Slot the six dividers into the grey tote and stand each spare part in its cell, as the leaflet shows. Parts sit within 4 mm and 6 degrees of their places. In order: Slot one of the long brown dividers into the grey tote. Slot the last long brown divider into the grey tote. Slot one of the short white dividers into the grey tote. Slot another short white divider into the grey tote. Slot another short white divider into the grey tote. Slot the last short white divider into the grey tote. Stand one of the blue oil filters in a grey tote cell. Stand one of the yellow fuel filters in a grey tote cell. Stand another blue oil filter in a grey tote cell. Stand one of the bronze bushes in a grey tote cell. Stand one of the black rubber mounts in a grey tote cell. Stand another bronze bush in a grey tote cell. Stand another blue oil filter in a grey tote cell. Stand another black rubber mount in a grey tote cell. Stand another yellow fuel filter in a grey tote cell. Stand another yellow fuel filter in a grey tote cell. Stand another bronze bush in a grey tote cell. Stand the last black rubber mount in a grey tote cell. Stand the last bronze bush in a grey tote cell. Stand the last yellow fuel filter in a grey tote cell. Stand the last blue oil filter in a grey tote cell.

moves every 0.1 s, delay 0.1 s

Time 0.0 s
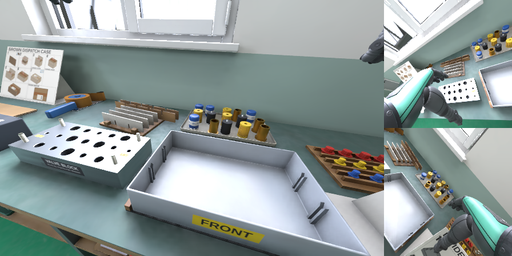C530 R571494291501600500488500599096t515488623i521606624m504606625r487607622l472604602e620498218 L458482294500600500511500401096t515512623i521394624m504394625r487393622l472396602e403487236 E493505

hold
R500497499 L500497499
R500493498e500493497 L500492498e501498505
R500487497501500500500e501485494 L500486497501500500500e502494507
R500481497e501477491 L500481496e501488506
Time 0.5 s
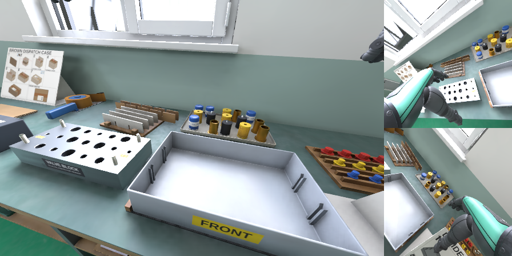C530 R571494291501600500488500599096t515488623i521606624m504606625r487607622l472604602e620498218 L458482294500600500511500401096t515512623i521394624m504394625r487393622l472396602e403489238 E493505

R500477497e500472490 L501477496e502483503
R500473498e499468490 L500473498e505480503
R500472499e498466490 L500472499e506479502
R500474500e499468490 L500474500501500500500e505479500
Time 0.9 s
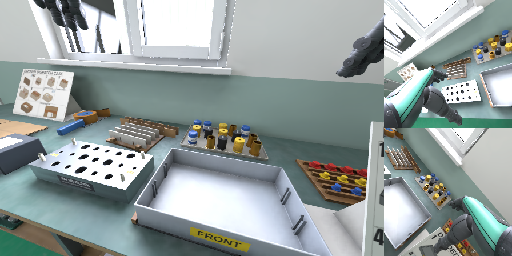C526 R570497297501600501488499599096t515488623i521606624m504606625r487607622l472604602e619501222 L457485299500600501511501401096t515512623i521394624m504394625r487393622l472396602e404496246 E493505

R500476500501500500500e500470491 L500477500e503479498
R500477499e500471491 L500478500e503479498
R500479500e501472492 L500479500e502479497
R500479500e500471493 L500479500e503479497
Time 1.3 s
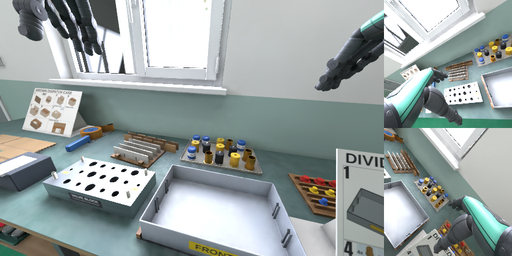C522 R569501304501600502488499599096t515488623i521606624m504606625r487607622l472604602e618501225 L457488306500600502512502401096t515512623i521394624m504394625r487393622l472396602e405501252 E493505

R500478500e500471493 L500478500e503479497
R500477500e499470493 L500477500e504479498
R500479500e499471493 L500479500e503479497
R500478501e499472494 L500479500e504479497
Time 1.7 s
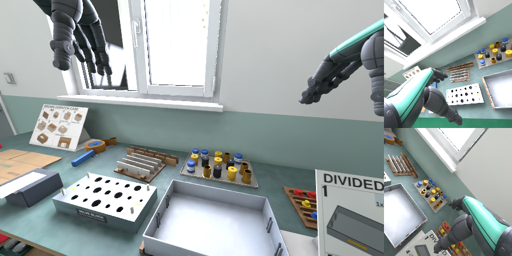C519 R568505311501600501488499599096t515488623i521606624m504606625r487607622l472604602e617502229 L456492312500600502512501401096t515512623i521394624m504394625r487393622l472396602e405505257 E493505

R500479501e499473495 L500480501e503480497
R500479501e499473495 L500479501e504480498
R500479501e499473495 L500479501e504480498
R501479500e499473495 L499479500499500500500e504481498
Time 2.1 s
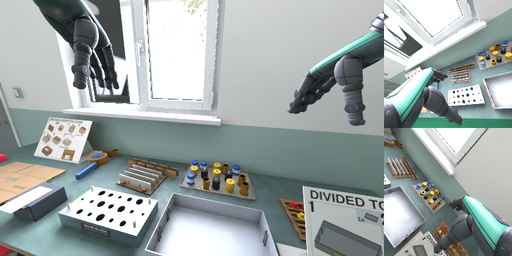C516 R567508317501600501487499599096t515488623i521606624m504606625r487607622l472604602e615502232 L455496318500600502512501401096t515512623i521394624m504394625r487393622l472396602e406509262 E493505

R500479500e499473495 L500480500e504481498
R500480501e499473496 L500480501e504481499
R500479501499500500500e498473497 L500479501e505481499
R500479501e498474498 L499479501e505482500
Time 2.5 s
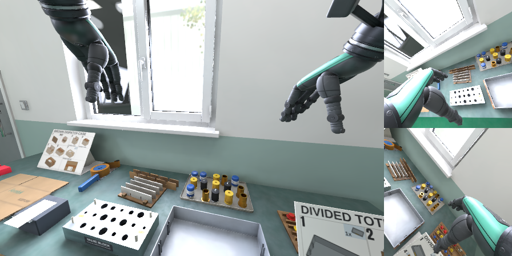C513 R566511322501600501487499599096t515488623i521606624m504606625r487607622l472604602e614503236 L454499324500600500512500401096t515512623i521394624m504394625r487393622l472396602e407512266 E493505

R500480501e499475498 L500480502e505483500
R500481501e500476497 L500482502e504483500
R500485501e501478497 L500486501e501485499
R500491501e501485499 L500492501e500490499
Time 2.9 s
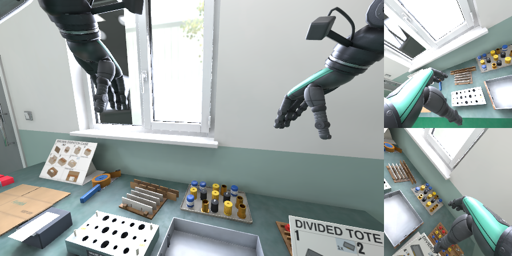C511 R566513327501600500487500599096t515488623i521606624m504606625r487607622l472604602e613501239 L454501328500600500512500401096t515512623i521394624m504394625r487393622l472396602e408514270 E493505

Re501494501
R499500501 L499500502499500500500
hold
hold
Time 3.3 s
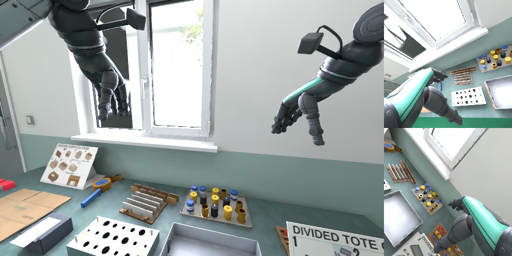C510 R565516329501600500487500599096t515488623i521606624m504606625r487607622l472604602e613502241 L453504331500600500512500401096t515512623i521394624m504394625r487393622l472396602e408517272 E493505

hold
hold
Lr500501500
Li501500500m501500500r500518501l500505503
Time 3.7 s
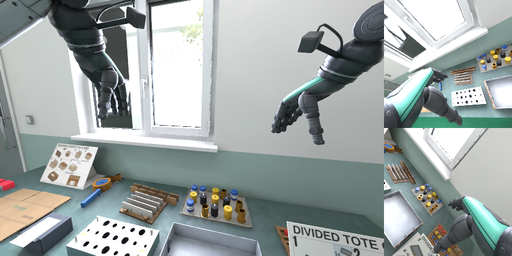C510 R565516329501600500487500599096t515488623i521606624m504606625r487607622l472604602e613502241 L453504331500600500512500401096t515512623i521394624m504394625r487393622l472396602e408516272 E493505

Li502500500r500547490l503533506
Li502500500m502500500r502563461l507560489
Lr503544450l507558460
Lr502518458l502530455
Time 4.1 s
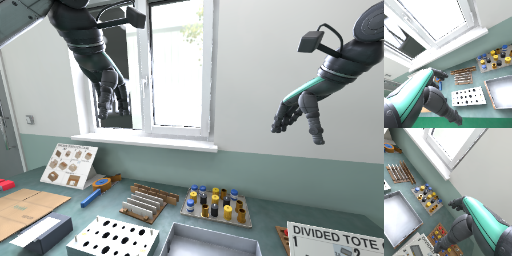C510 R565516329501600500487500599096t515488623i521606624m504606625r487607622l472604602e613502240 L453504331500600500512500401096t515512623i523395624m506394625r489453598l477445602e408516271 E493505

Ll501505469
Ll501499491
Lt500498501i501505501m500502500r500500497l501500496
Lt500493501i501511501m500508500
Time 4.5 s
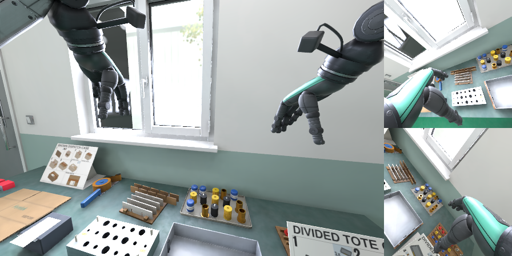C510 R565516329501600500487500599096t515488623i521606624m504606625r487607622l472604602e613502240 L453504331500600500512500401096t515512623i523395624m506394625r490460568l479461562e408516272 E493505

Lt500489501i500514501m500512500
Lt500487501i500512500m500512500
Lt500488500i500511500m500512500
Lt500488500i500511500m500512500
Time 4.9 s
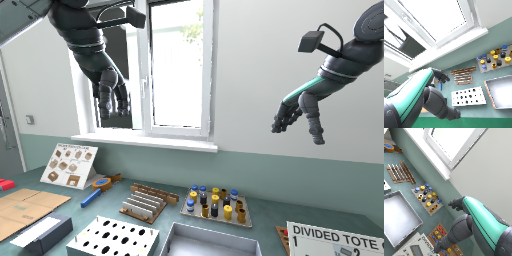C510 R565516329501600500487500599096t515488623i521606624m504606625r487607622l472604602e613502240 L453504331500600500512500401079t515501624i524409626m506405625r490460566l479461560e408516272 E493505

Lt500488500i500512500m500512500
Lt500488500i500512500m500512500
Lt500489500i500512500m500512500
Lt500490500i500513500m500512500
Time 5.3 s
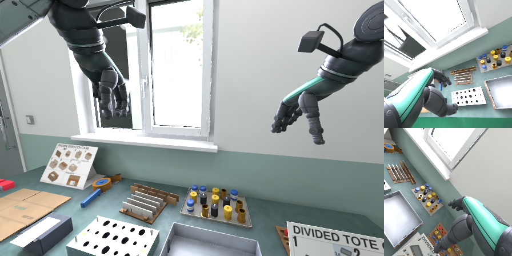C510 R565516329501600500487500599096t515488623i521606624m504606625r487607622l472604602e613502240 L453504331500600500512500401046t515485625i524426626m506422625r490460566l479461560e408516272 E493505

Lt500491500i500512500m500512500
Lt500490500i500506500m500511500
Lt500490500i500504500m500505500
Lt500496500m500504500
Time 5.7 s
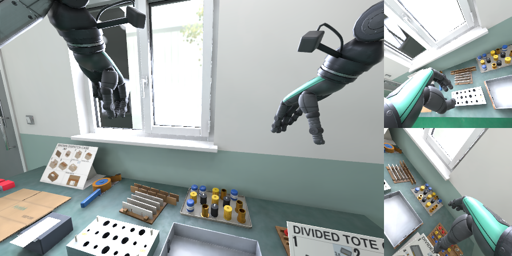C510 R565516329501600500487500599096t515488623i521606624m504606625r487607622l472604602e613502240 L453504331500600500512500401021t515473625i524438626m506437626r490460566l479461560e408516272 E493505

Lt500496500
Lt500496499i499503499m500504499r500500499l500500499
Lt500498500i500500499m500501500r500500499
Lt500499500r500501500
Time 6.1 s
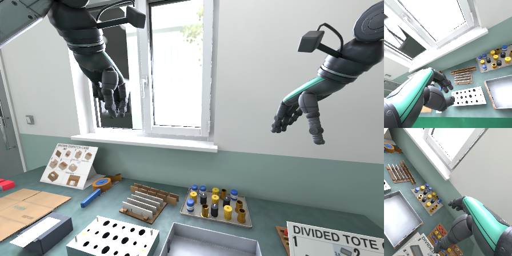C510 R565516329501600500487500599096t515488623i521606624m504606625r487607622l472604602e613502240 L453504331500600500512500401012t515467624i523440625m506440625r490460566l479461560e408516272 E493505

Lr500500501
Li500499501
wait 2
B502503494
B505509482
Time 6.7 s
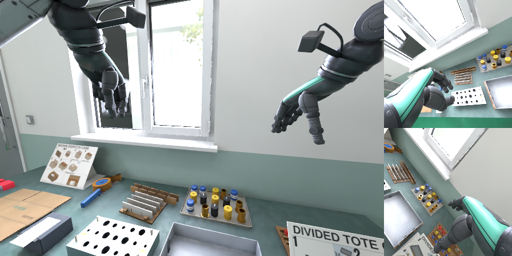C510 R565516329501600500487500599096t515488623i521606624m504606625r487607622l472604602e613502240 L453504331500600500512500401013t515468625i524439626m506440625r490460566l479461559e408516272 E493505

B509516468
B512522455
B516528444
R498500501 B519533434
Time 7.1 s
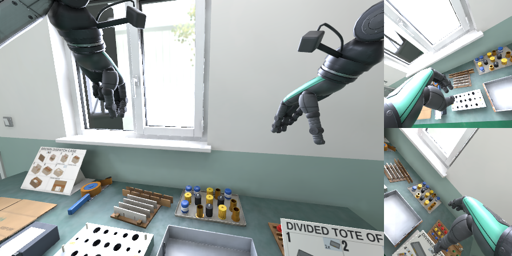C510 R565516329501600501487500599096t515488623i521606624m504606625r487607622l472604602e613502241 L453503331500600500512500401013t515468625i524439626m506440625r490460567l479461559e407516272 E493505

B522537426
B523538421
B524539419
B523539421
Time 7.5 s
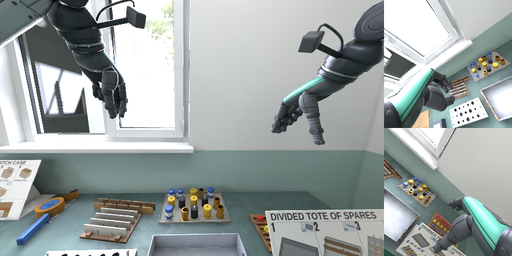C510 R566516329501600501487500599096t515488623i521606624m504606625r487607622l472604602e613502241 L453503331500600500512500401013t515468625i524439626m506440625r490460567l479461559e408516272 E493505

B522537424
B520534431
B518530439
B514525451
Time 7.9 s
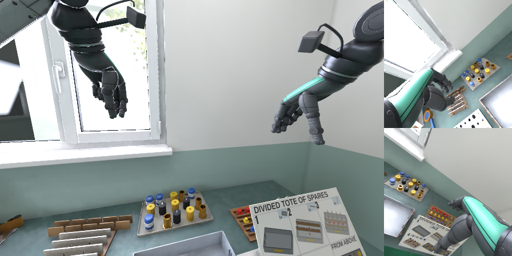C510 R565516329501600501487500599096t515488623i521606624m504606625r487607622l472604602e614502241 L453504331500600500512500401013t515468625i524439626m506440625r490460567l479461559e408516272 E493505

B510518463
B506511477
hold
hold
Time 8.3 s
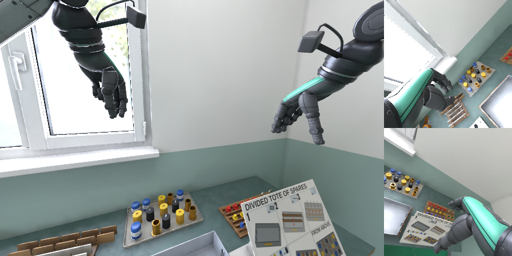C510 R565516329501600500487500599096t515488623i521606624m504606625r487607622l472604602e614502240 L453504331500600499512499401013t515468625i524439626m506440625r490460567l479461559e409516271 E493505

hold
hold
hold
hold
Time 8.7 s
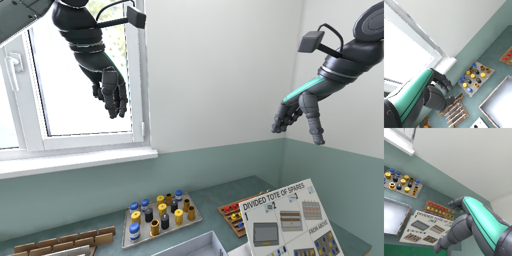C510 R565516329501600501487500599096t515488623i521606624m504606625r487607622l472604602e613502241 L453503331500600500512500401013t515468625i524439626m506440625r490460567l479461559e408516272 E493505

E504511
E512537
E523572
E534605
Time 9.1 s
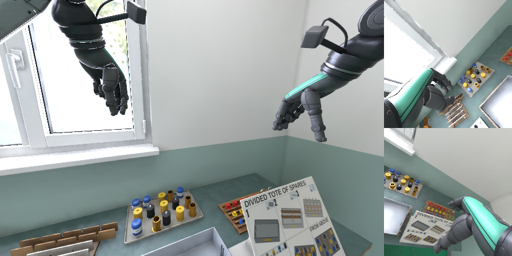C513 R567515328501600500488500599096t515488623i521606624m504606625r487607622l472604602e614501239 L455503331500600500510500401013t515468625i524439626m506440625r490460567l479461559e408515273 E493507

E541628
E543634
E539623
E531596
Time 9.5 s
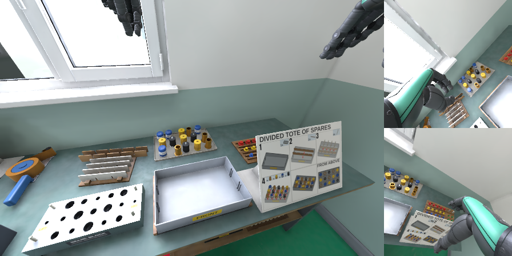C539 R581504320501600500503500600096t515488623i521606624m504606625r487607622l472604602e614490225 L471491339500600500496500400013t515468625i524439626m506440625r490460567l479461559e416504288 E502534

E519559
hold
hold
hold
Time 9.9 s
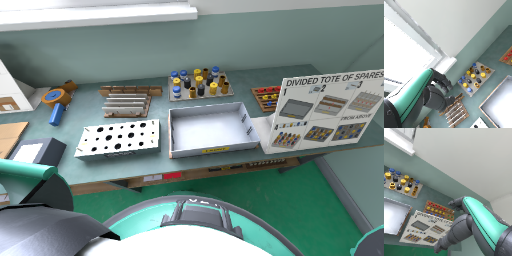C558 R590497316501600500513500599096t515488623i521606624m504606625r487607622l472604602e614484218 L482485347500600500486500401013t515468625i524439626m506440625r490460567l479461559e423498301 E508553

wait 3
L500500500
L499503505500500499500
L497512515499500498500
L493524530498500496500
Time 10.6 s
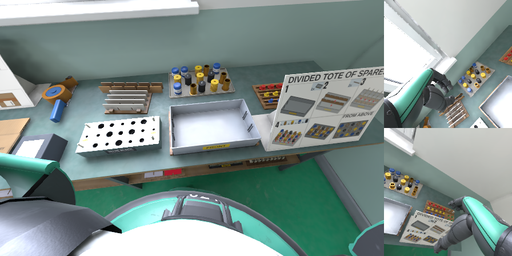C559 R591497316501600500514500599096t515488623i521606624m504606625r487607622l472604602e614483218 L483485348501600500485500401013t515468625i524439626m506440625r490460567l479461559e423498302 E508553

L488539545498500494500
L481554557498499493500e483532505
Re500502501 L473569565498498493500e478539502
L464584567499496493500e476546499
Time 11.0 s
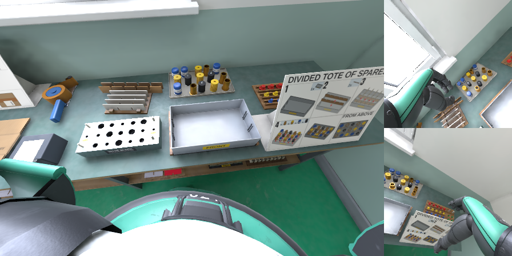C559 R591497316501600500514500599096t515488623i521606624m504606625r487607622l472604602e614483218 L479499364508600497486498401013t515468625i524439626m506440625r490460567l479461559e419507304 E508553

L454597564501495494500e474549496
L444607556502495497500e471549489
L436614545502494500500e472548484
L430613533503494503500e473542480
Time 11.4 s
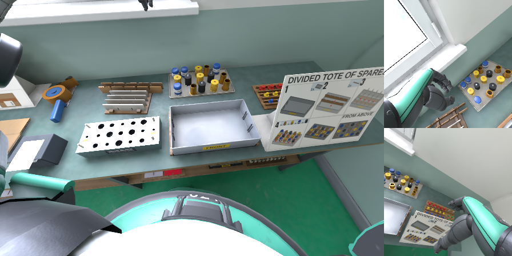C559 R591497316501600500514499599096t515488623i521606624m504606625r487607622l472604602e614484218 L465532387515599496490498400013t515467625i524439626m506439625r490460567l479461559e409526302 E508553

L428608519504495505500e474536478
L430598506504496507500
L436583497503497508500
L446566492503499508500
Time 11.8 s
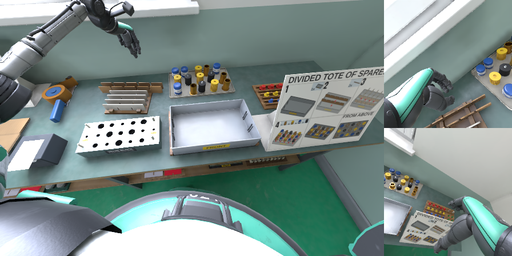C559 R591497316501600500514500599096t515488623i521606624m504606625r487607622l472604602e614484218 L433581399509600501498501400013t515467625i524439626m506439625r490460567l479461559e400541294 E508553

L458549491502499506500
L473530493501500504500
L488513496501500502500
hold
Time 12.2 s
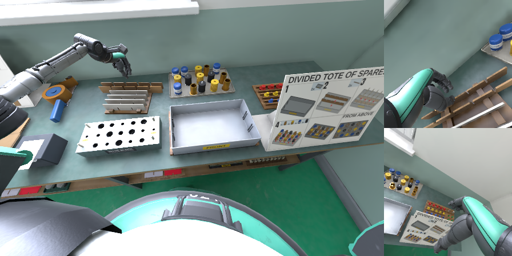C559 R591497316501600500514500599096t515488623i521606624m504606625r487607622l472604602e614484218 L415602396501600503499503400013t515467625i524439626m506439625r490460567l479461559e395547288 E508553

L500500500
hold
hold
L501504500
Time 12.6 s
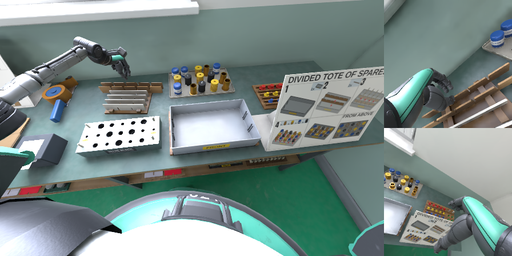C559 R591497316501600500514500599096t515488623i521606624m504606625r487607622l472604602e614484218 L414603396500600504499504400013t515467625i524439626m506439625r490460567l479461559e394547287 E508553

L502511501
L503516502
L503517503
L503517502500500501500
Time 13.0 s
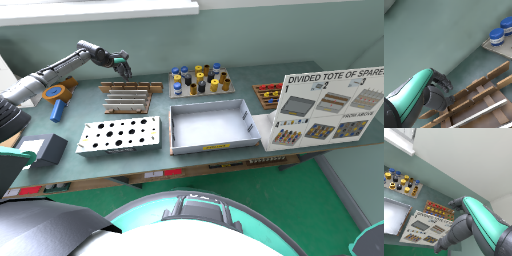C559 R591497316501600500514500599096t515488623i521606624m504606625r487607622l472604602e614484218 L415607396500600503499503400013t515467625i524439626m506439625r490460567l479461559e396549288 E508553

L501518501
L500518500
L500516500
L500511500
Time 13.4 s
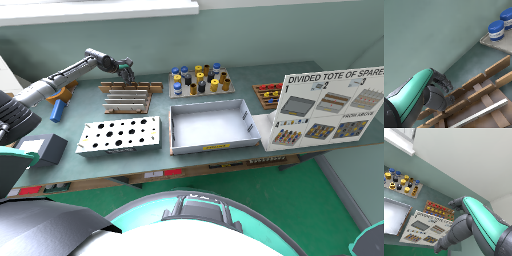C559 R591497316501600500514500599096t515488623i521606624m504606625r487607622l472604602e614484218 L415614397499600503499503400013t515467625i524439626m506439625r490460567l479461559e398551289 E508553

hold
hold
hold
hold
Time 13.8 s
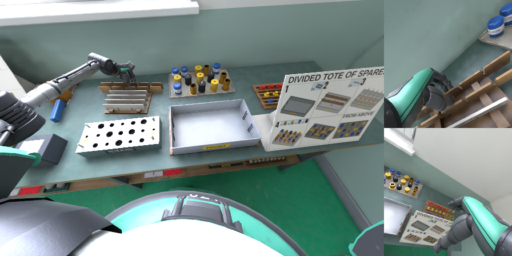C559 R591497316501600500514500599096t515488623i521606624m504606625r487607622l472604602e614484218 L415617397499600503499503400013t515467625i524439626m506439625r490460567l479461559e399553289 E508553

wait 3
Lt501490499i498505499m499507497
Lt502484495i498507498
Lt502483494i498507497m499507496
Lt503483492i499507497m499507496
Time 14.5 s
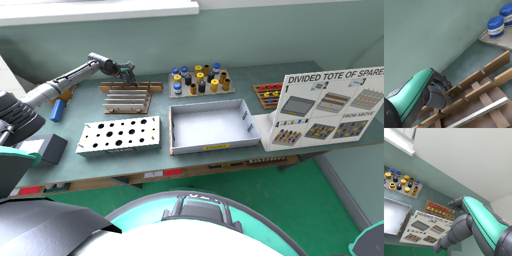C559 R591497316501600500514500599096t515488623i521606624m504606625r487607622l472604602e614484218 L415617397499600503499503400002t516460624i522443625m505444624r490460567l479461559e399553289 E508553

Lt502483492i499507497
hold
L500499500
hold
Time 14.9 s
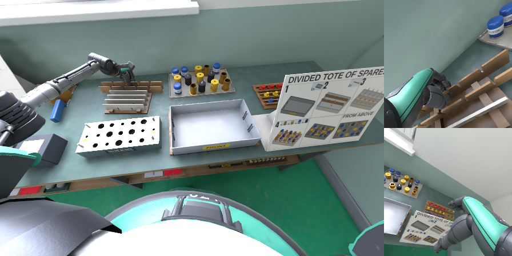C559 R591497316501600500514500599096t515488623i521606624m504606625r487607622l472604602e614484218 L415617397499600503499503400000t516458622i521444624m504444623r490460567l479461559e399553289 E508553

hold
L500492500501501499500
L500484500502502499500
L499478499505506498500
L499476498507509498500
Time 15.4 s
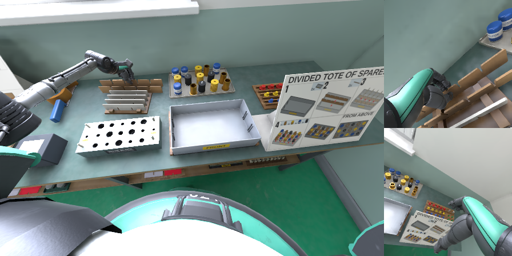C559 R591497316501600500514500599096t515488623i521606624m504606625r487607622l472604602e614484218 L415613397500600505497505400000t516457622i521443624m504444623r490460567l479461559e397552288 E508553

L499469498506508498500
L500463499503505498500e489485494
L500465500501502499500
L500474500
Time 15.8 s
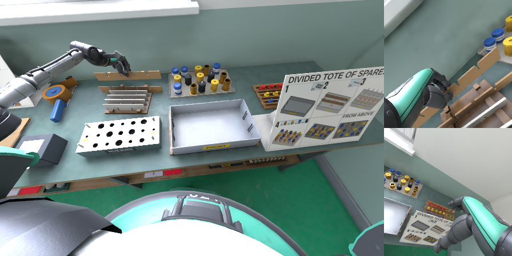C559 R591497316501600500514500599096t515488623i521606624m504606625r487607622l472604602e614484218 L415600397504599512488513402000t517457622i521443624m504445623r490460567l479461559e392548285 E508553

L500486500
hold
L500500500
hold
L501498500
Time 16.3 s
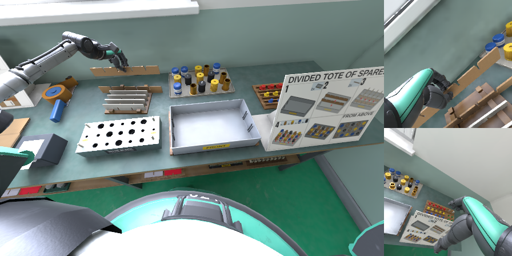C559 R591497316501600500514500599096t515488623i521606624m504606625r487607622l472604602e614484218 L415595397504599512488513402000t517457622i521443624m504445623r490460567l479461559e391545284 E508553

L506491496
L513482492
L524473486501499499500
L532469481
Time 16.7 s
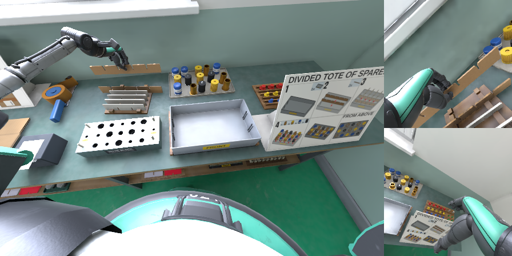C559 R591497316501600500514500599096t515488623i521606624m504606625r487607622l472604602e614484218 L419591395504599512488513402000t517457622i521443624m504445623r490460567l479461559e390544283 E508553

L539468477501499499500
L541469475
L544472474500499499500
L544475474500499499500
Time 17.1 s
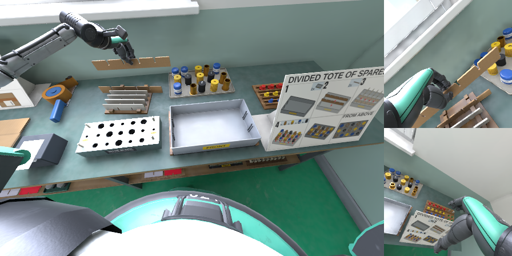C559 R591497316501600500514500599096t515488623i521606624m504606625r487607622l472604602e614484218 L434578386505599514489515402000t517457622i521443624m504445623r490460567l479461559e387541281 E508553

L546479474500499499500
L547482473501499499500e505496508
L548486472501498499500
L548490472
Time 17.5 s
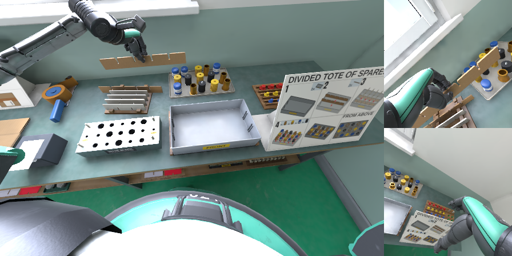C559 R591497316501600500514500599096t515488623i521606624m504606625r487607622l472604602e614483218 L453570375506599516492516402000t517457622i521443624m504445623r490460567l479461559e388540282 E508553

L549495472500499499500
L549499472500499499500
L549504471500499499500
L548508472501499499500
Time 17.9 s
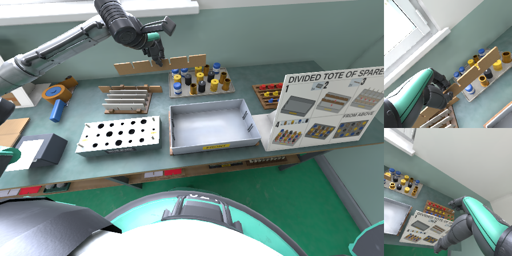C559 R591497316501600500514500599096t515488623i521606624m504606625r487607622l472604602e614483218 L473568363507598517494517402000t517457622i521443624m504445623r490460567l479461559e394542288 E508553

L547513472e526511519
L547517473501499499500e529512519
L545520474e532515517
L544523474500499500500e535517516
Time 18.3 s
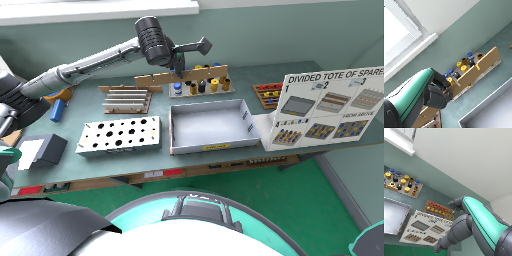C559 R591497316501600500514500599096t515488623i521606624m504606625r487607622l472604602e614483218 L492573352507598518496519402000t517457622i521443624m504445623r490460567l479461559e404547296 E508553

L543526475500498499500e536518513
L542529475e536519510
L540531476501499499500e536520507
L536532478e534519504
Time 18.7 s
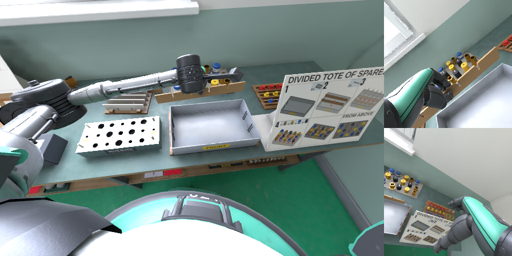C559 R591497316501600500514500599096t515488623i521606624m504606625r487607622l472604602e614484218 L510585342508598519498519402000t517457622i521443624m504445623r490460567l479461559e418554301 E508553

L527529484501499500500
L516522491
L506513496
L501504499500500499500
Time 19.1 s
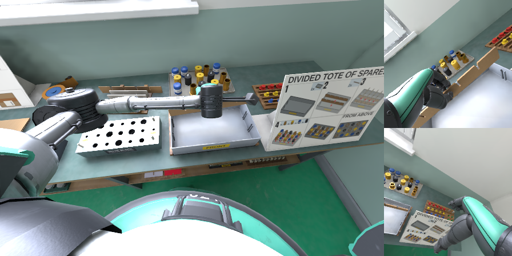C559 R591497316501600500514500599096t515488623i521606624m504606625r487607622l472604602e614484218 L520595336507598520499520402000t517457622i521443624m504445623r490460567l479461559e429561302 E508553

hold
L500500500
hold
hold
L500504499500501500500
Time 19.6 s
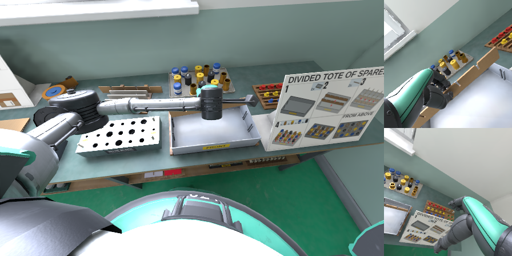C559 R591497316501600500514500599096t515488623i521606624m504606625r487607622l472604602e614484218 L520596336508598520499520402000t517457622i521443624m504445623r490460567l479461559e429562302 E508553

L499509499500502500500
L499513499
L499512500
L500512500
